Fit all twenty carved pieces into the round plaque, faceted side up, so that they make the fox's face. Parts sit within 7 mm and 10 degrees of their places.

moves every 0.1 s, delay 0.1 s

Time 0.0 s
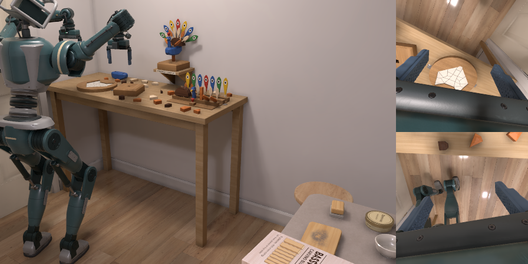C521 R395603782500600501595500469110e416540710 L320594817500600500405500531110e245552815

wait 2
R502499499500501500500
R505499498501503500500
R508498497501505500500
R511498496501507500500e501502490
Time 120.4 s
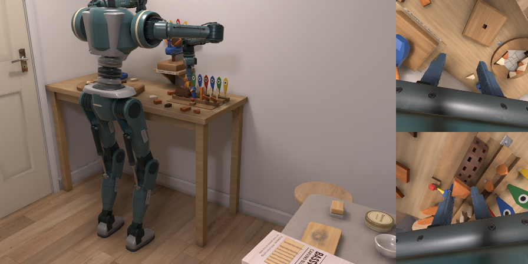C521 R490629794500600500484500599031e523556728 L421578849500600500400500510055e347535869

L529502486500537500500
L527505487500534500500
L524509488500529499500
L518512491500522499500
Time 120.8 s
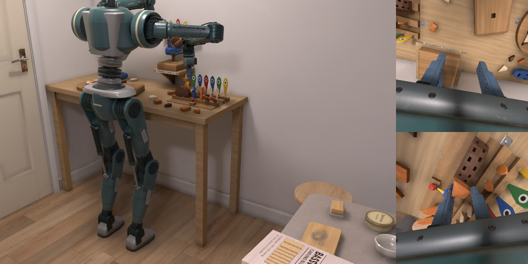C521 R490629794500600500484500599031e523556728 L433579843499600500418499558055e362536868

L510512495500513500500
L504511498500506500500
hold
hold
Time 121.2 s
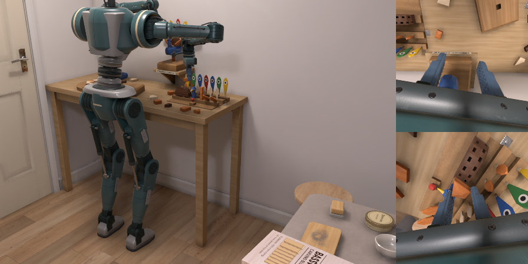C521 R490629794500600500484500599031e523556728 L437584841500600500430500571055e367539868

hold
hold
L500500500 B500502500
B500504500
B500508500
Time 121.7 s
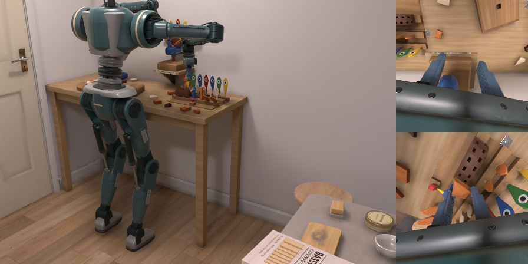C521 R490629794500600500484500599031e522556728 L437584841500600500430500571055e367539868

B500512500
B500516499
B500519499
B500522499
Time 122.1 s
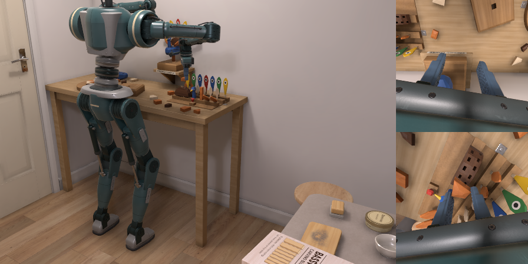C521 R485629797500600500484500599031e518556731 L432584844500600500430500571055e363539871

B500526500
B500529500
B500531499
B500533499
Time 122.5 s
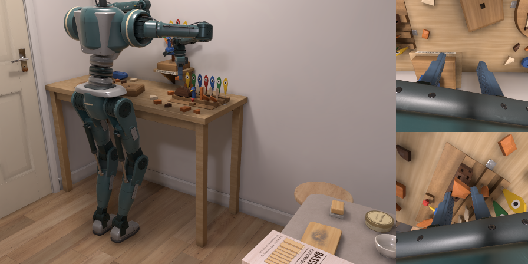C521 R476629803500600500485500599031e510556736 L423584850500600500430500571055e354539876

B500534499
B499536499
B499538499
B500539499
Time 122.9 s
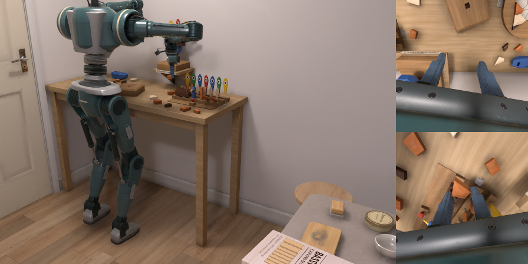C521 R464629810500600500485500599031e497556744 L411584858500600500430500571055e343539884

B500540499
B500540499
B500540499
B500539499
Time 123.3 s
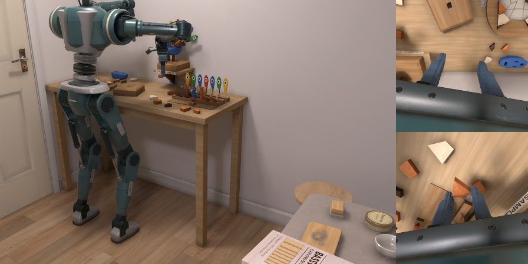C521 R450629820500600500485500599031e483556753 L397584867500600500430500572055e329539894

B500538499
B500537499
B500536499
B500534500
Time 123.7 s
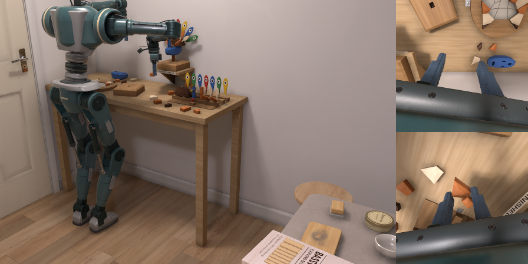C521 R436629828500600500485500599031e470556762 L384584876500600500430500572055e316539903

B500532500
B500530499
B500527499
B499524499
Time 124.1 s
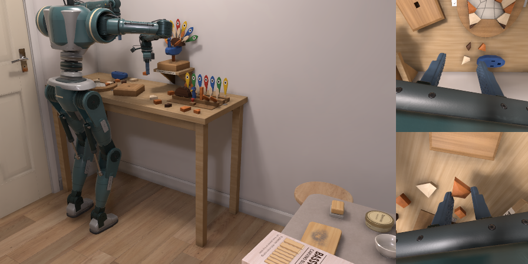C521 R425629836500600500486500599031e458556769 L373584883500600500431500572055e305539911

B499521500
B500518500
B500514500
B500510499
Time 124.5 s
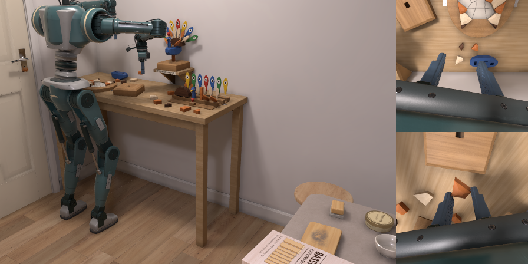C521 R418629840500600500486500599031e450556774 L366584888500600500431500572055e297539916

B500506499
hold
hold
hold
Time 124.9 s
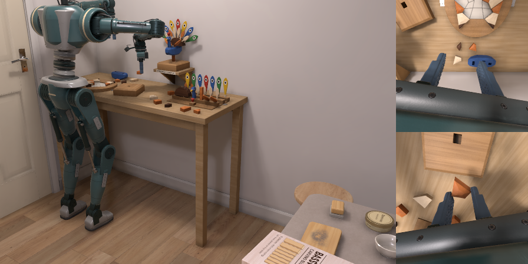C521 R416629841500600500486500599031e448556775 L364584889500600500431500572055e295539917

R493500503500496500500 L504502505
R483501507500490500500 L510505512
R469502512500481500500 L518513522
R458503517500474500500 L524522530
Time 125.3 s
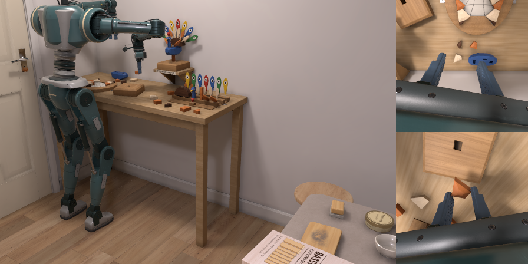C521 R412629843500600500476500597031e448556778 L367585892500600500431500572055e296539917

R449504521500469500500 L527531534
R446505522500467500500e488505558 L527537533
R445507522500466501500e482503560 L525543530
R446508522500467501500 L522546527500499499500
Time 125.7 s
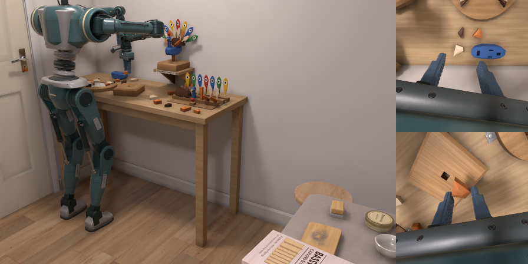C521 R390631852501600500436501576031e445559799 L378599906499600500431500572055e302546916

R445509522500467501500 L519549524
R445510522501467500500 L516552520
R445512522501467500500 L514555516
R446515521500467501500 L511556513
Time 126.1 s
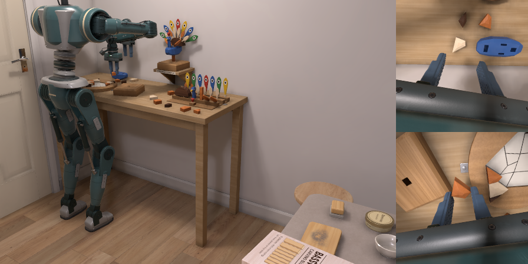C521 R367635862501600500407501537031e433562824 L386620915500600500430500572055e310557913

R449518521500468501500 L508556510
R452521520501470501500 L506555507
R461524515501476500500 L504547504
R472524511500483500500 L502537501
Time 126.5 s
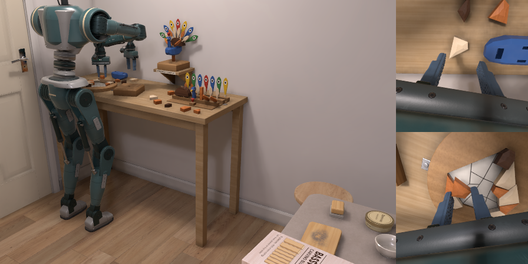C521 R346643870500600500400500493031e415568841 L389643919500600500430500572055e316569908

R485520507500491501500e482508508 L502526500500500500500
R494514502501496501500 L501517500
R499507501
L500502500
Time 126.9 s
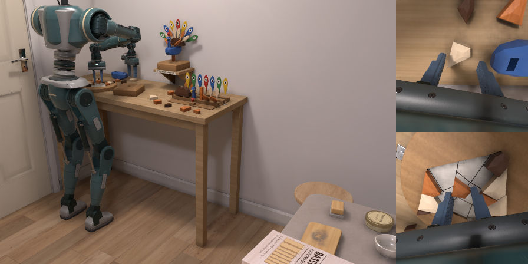C521 R340651872500600500402500480031e406572845 L389653919500600500430500572055e319575904

R500500500
hold
L500500500
R500501500 L500502499
R500503499500501500500 L500504499500501500500
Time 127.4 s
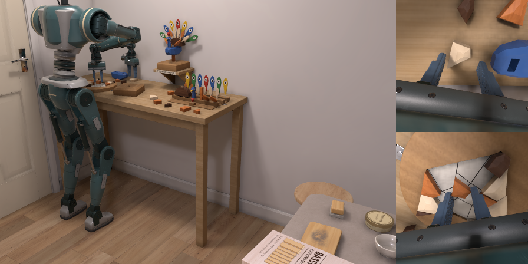C521 R340651872500600500402500480031e406572845 L389653920500600500430500572055e319575904

R499504499 L500506498500502500500
R499503499500501500500 L501506498500502500500
R499503499 L501506498500502500500
R500504499 L500506499
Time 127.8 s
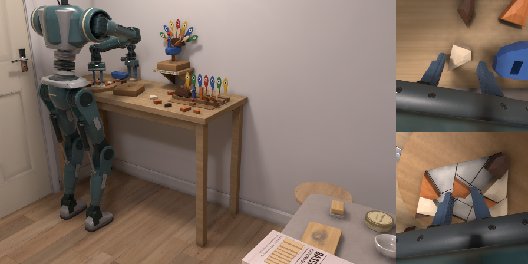C521 R340652872500600500402500481031e406573845 L389655919500600500432500573055e319576903

R500504499 L500506500
R500504500 L500506500
R501504500 L500505500
R501503500 L500505500
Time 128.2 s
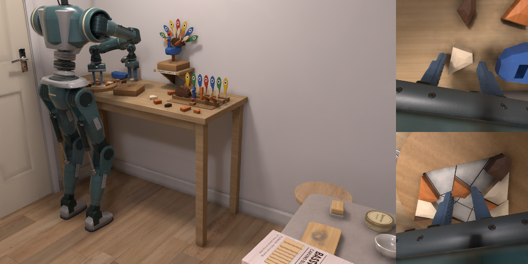C521 R340654872500600500402500482031e405574845 L390657919500600500433500574055e320578902

R500502500 L500504500500501500500
R500502500
R500501500 L500500500500500500500
R500500500 L500500500
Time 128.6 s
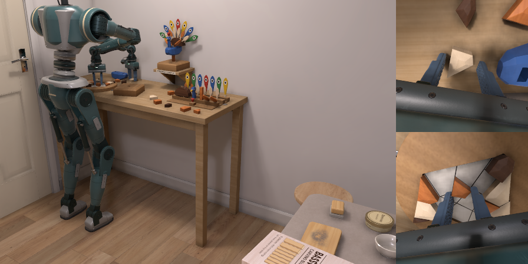C521 R340655872500600500402500481031e405575844 L389659919500600500433500574055e321579901

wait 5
R500500500500500500508 L500500500500500500479
hold
hold
hold
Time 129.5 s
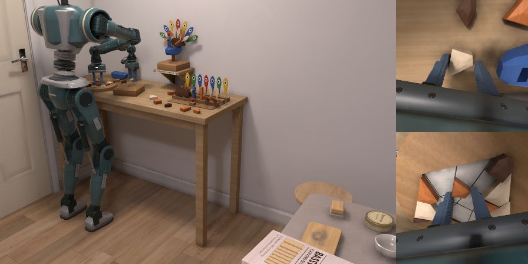C521 R340655872500600500402500481031e405575844 L389659919500600500433500574041e321579901

hold
hold
hold
R500498501
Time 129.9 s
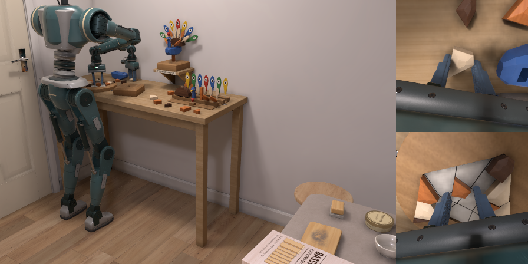C521 R340655872500600500402500481039e405575844 L389659919500600500433500574037e321579901

R500496501
R500493500
R500490499
R506489494499504500500 L500495499
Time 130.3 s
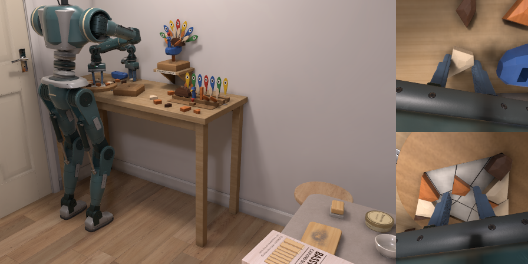C521 R340653872500600500402500481039e405574845 L389659919500600500433500574037e321579901

R516490486499510500500 L500487499500499500500
R527491475500518500500 L496479496500492500500
R537492465500524500500 L491474490500482500500
R543492460500527500500 L485475484500473500500
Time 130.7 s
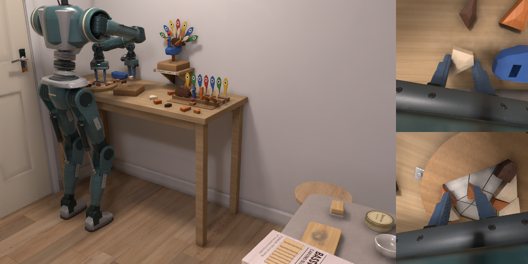C521 R348648864500600500400500500039e413572841 L388653917500600500427500569037e318576904

R544493459499528500517 L482479481500467500500
R543494459499528500500e540494455 L480485480500464501500
R543495459499529499500 L480489479499463501500
R544496459499529499500 L480492479499463500500
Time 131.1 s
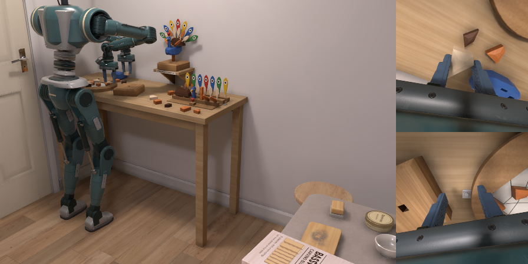C521 R367646847500600500408500540056e432570823 L381645909500600500404500527037e308571911

R544498459499528500500 L481493479500463500500
R545500459500528500500e524492428 L480494478500462501500
R544500459500528499500e518488425 L480496478500463501500
R544500460499529499500e510487421 L480497479499463500500
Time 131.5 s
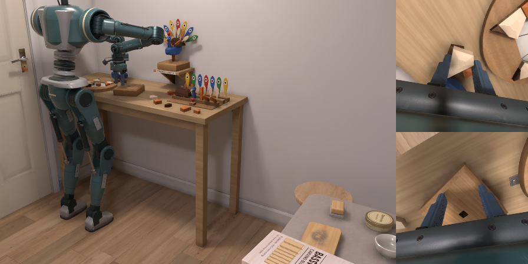C521 R385645829500600500433499574056e445567795 L372642900500600500403500474037e301571914

R544501460499529500500e501484418 L480497480499463500500
R544502459499529500500 L480497479500462501500
R545502459500528499500 L480498479500462501500
R545502459500528499500 L480499479500463500500
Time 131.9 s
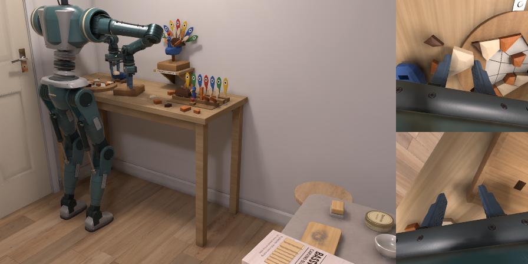C521 R404645812499600500469500595056e446561761 L364641891500600500431500428037e294572916

R545502459500529499500 L480500479500463500500
R545502460499529500500 L481500479500463500500
R546503460499529500500 L480500479500462501500
R546503460499528499500e470491462 L480500479500462501500
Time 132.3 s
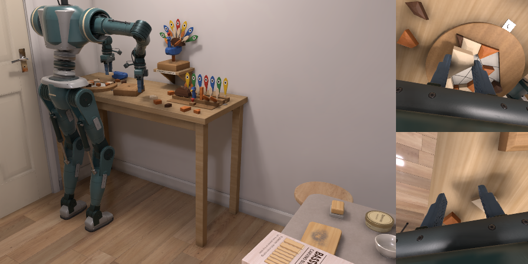C521 R423646795499600500511500599056e433554733 L355641883501600500477500403037e288576916

R545503460500528499500e471494470 L480500479499463500500
R545503460500529500500e476496478 L480501479500463500500
R546504460499529500500e483497485 L480502479500463501500
R547504461499528499500e488500490 L481503479500463501500
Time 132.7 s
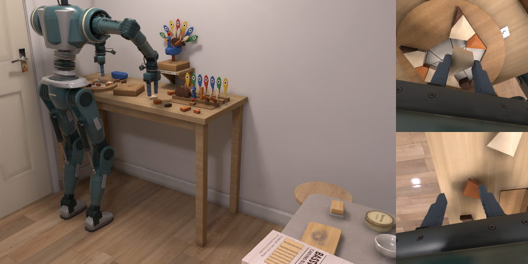C521 R442647777499600500551500586056e421551720 L347641873500600500531500405037e284581915

R547504461500528499500 L481504479500463500500
R547504462500528499500 L482506481500466500500
R548504463499528500500 L485509484500471500500
R549504466499527500500e510506507 L490510489500480500500
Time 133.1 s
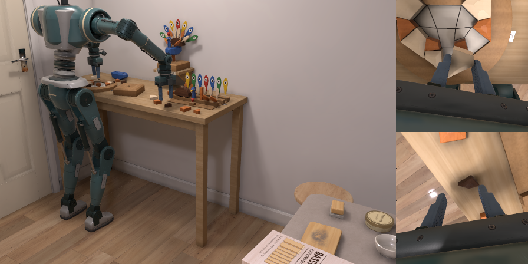C521 R461649761500600500581500558056e418551717 L339643865500600500573500432037e280588912

R550504467499527499500e513509511 L494511493499488501500e497508496
R551504469499527499500 L497508497e497504497
R553503471500526500500 L499504499500498500500e498501498
R550503477500522499500
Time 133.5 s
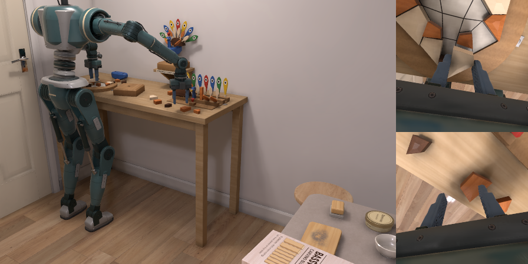C521 R482651747499600500598501522056e424554722 L337647863500600500583500444037e277592910

R543502482499518499500
R532501488499513499500
R522501492499508499500
R511501496499504499500
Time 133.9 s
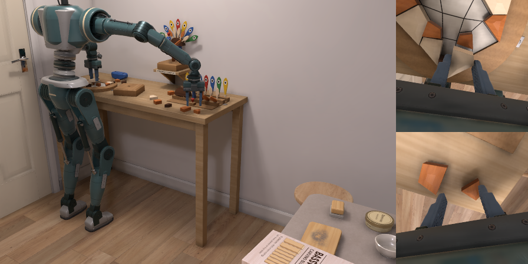C521 R499651741500600500600500498056e435555735 L337647863500600500583500445037e277592910

R504501498
R501500500500501500500
hold
R500500500
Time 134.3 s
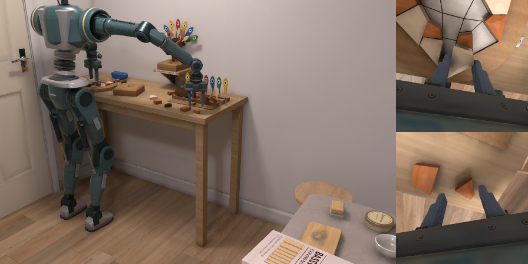C521 R501651740500600500600500495056e437556739 L337647863500600500583500444037e277592910

hold
R500501499 L500501499
R501501498 L500503498
R502501497 L501505498
R502501496 L501506498
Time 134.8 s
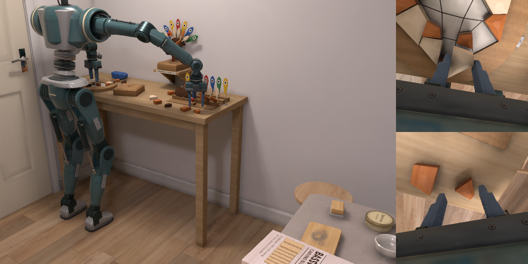C521 R501652740500600500600500495056e437556739 L337647862500600500583500444037e277593909

R502501497 L500505498
L500505498
L500506499
L500506500
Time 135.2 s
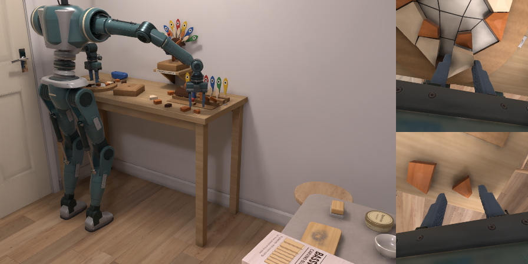C521 R501652739500600500600500495056e438557741 L337650862500600500583500444037e278594909

L500506500
L500506501
L500505501
L500504501
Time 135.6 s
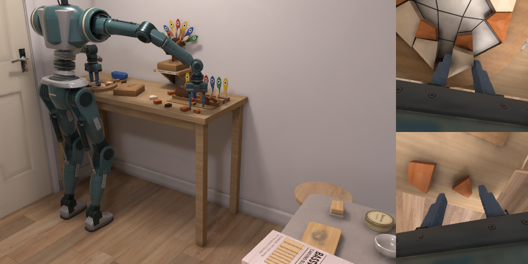C521 R501652739500600500600500495056e438557741 L337652862500600500583500444037e277595908

L500504501
R500502500 L500503501
R500504500 L500502500
R500506500 L500501500
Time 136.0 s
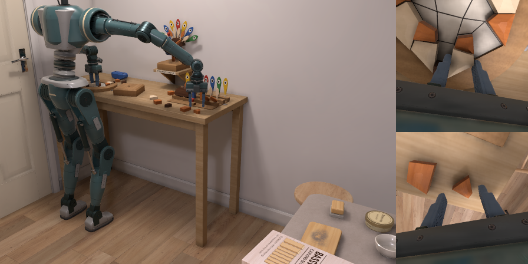C521 R501652739500600500600500495056e438557741 L337654862500600500583500444037e277595908

R501506500e500505503 L500501500
R500506500 L500502500
R500506499
R500505500 L500501500
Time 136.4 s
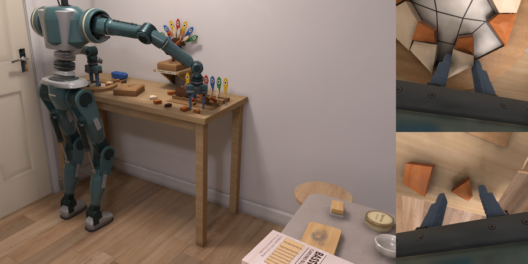C521 R501655738500600500600500495056e439558742 L337655862500600500583500444037e277596908

R500506500 L500502500
R500505500 L500502500
R500504500 L501501500
L501501499
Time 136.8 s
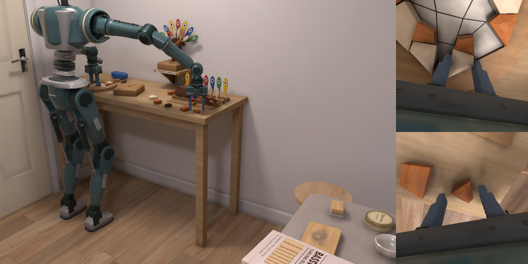C521 R501657738500600500600500495056e440560744 L337655862500600500583500444037e277596908

hold
hold
R500500500500500500477 L500500500500500500508
hold
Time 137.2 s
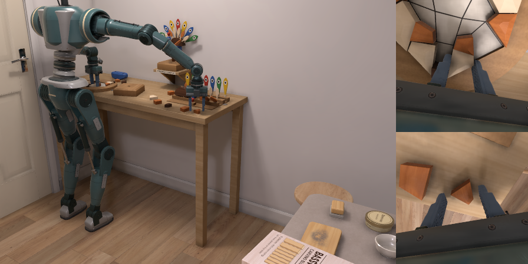C521 R501658738500600500600500496056e440560744 L337656862500600500583500444037e277596908

hold
hold
hold
R500494501 L500498500
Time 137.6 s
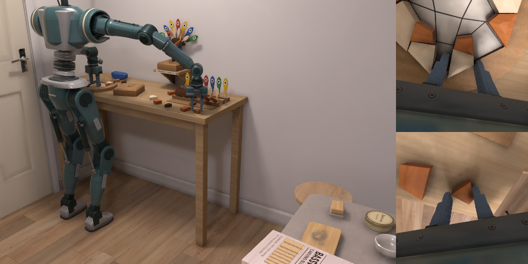C521 R501658738500600500600500496035e440560744 L337656862500600500583500444045e277596908

R499485501500499500500 L500495500
R493476505501496500500 L500492500
R485469510501491500500e477487462 L500489501
R473470519500483500500e472486459 L503480504500503500500e500495502
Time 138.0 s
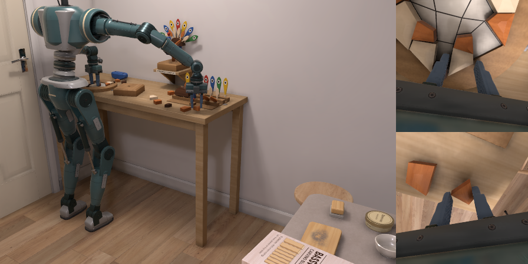C521 R500652739500600500600500498035e437557738 L337654862500600500583500444045e277596908

R461477527500475500500 L506471508500507500511e507486509
R453485532500470500500 L513469518500516500500
R449492536500468500500 L521471531500527500500
R447497538500467501500 L525479540500533500500
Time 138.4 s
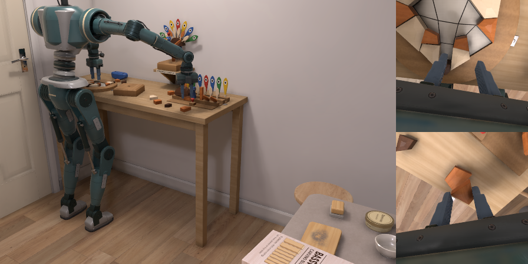C521 R486642749501600500595499530035e424552723 L340643866500600500576500435054e280590911

R447499538500467501500 L524486544500535500500
R447500538500466501500 L522491545500537500500
R448500539500466501500 L519494546500537500500
R448500539501467501500e501499501 L515497546500537499500
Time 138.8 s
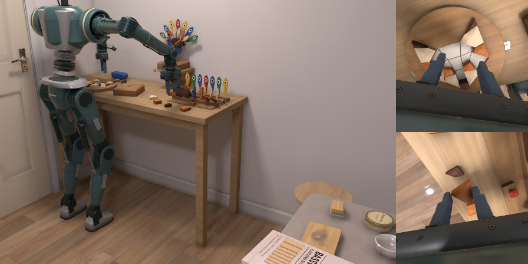C521 R464640765501600499571500571035e419548718 L350636883500600500536500407056e282579916

R449500540501467501500e506502505 L513498547500537499500
R450500539500468501500e512503509 L509499548500537500500
R450500539500467501500e518506516 L507500549501537500500
R451500540500467501500 L504503548501537499500
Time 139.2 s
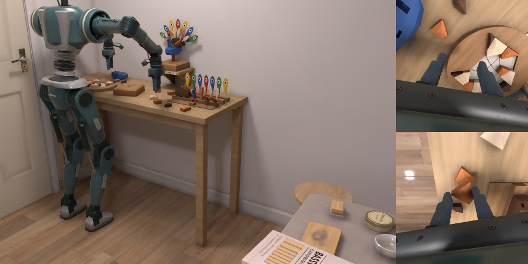C521 R443640782501600500530500596035e421548720 L356635903500600499483499401056e282573918

R451500540500468501500 L502504548500537499500
R452500540500468501500 L500507544500532500500
R452500541500468501500 L499510537500527500500
R453500541501467501500 L498512525500519500500
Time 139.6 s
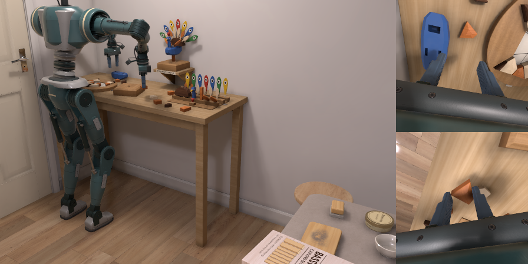C521 R422640799500600500482501598035e433553732 L357637923500600499438499422056e282570919

R453500541501467500500 L498512513501510499500
R453500541500467500500e523524576 L499509505501504500500
R454500542500468500500e516521583
R455500543500468501500
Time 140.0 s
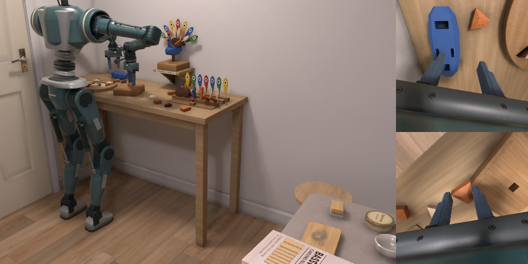C521 R402641817500600500438500578035e445563759 L356641930500600500424500435056e283571918

R454500543500467501500
R454500544501467500500
R454500544501467500500e479509578
R455500545500467501500e473504572
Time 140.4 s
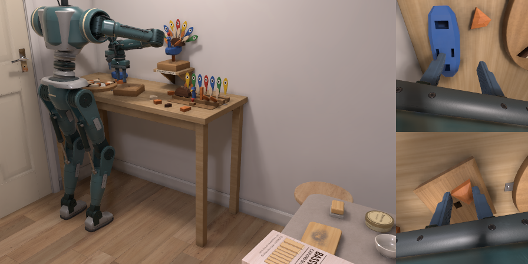C521 R383641835501600500409501541035e444571794 L356641930500600500424500435056e283572918

R455500545500467501500e468502565
R456500545501468501500e462501559
R456500546501468500500
R457500546500467500500
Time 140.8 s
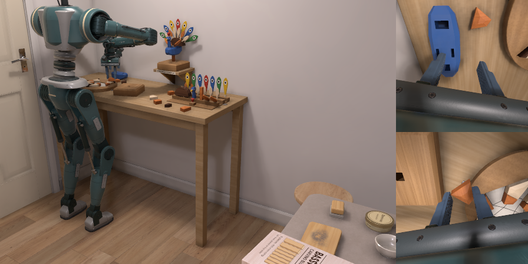C521 R364641855500600500400500494035e431572823 L356641930500600500424500435056e283572918

R456500546500467501500
R458501546501468501500
R459502546501468501500
R464505541501472500500
